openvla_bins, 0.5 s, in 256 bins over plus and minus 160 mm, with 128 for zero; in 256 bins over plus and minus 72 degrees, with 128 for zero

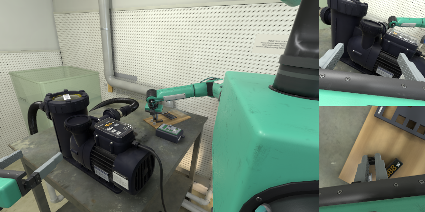R -28 79 1116, 8 66 75, 96 14 -23, 13. L -315 131 406, 14 -31 94, 99 1 -15, 110. Base. Camera 534, 5 -92 -39

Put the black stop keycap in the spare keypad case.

140 94 96 125 116 123 21 128 128 128 128 128 128 255 128 128 128
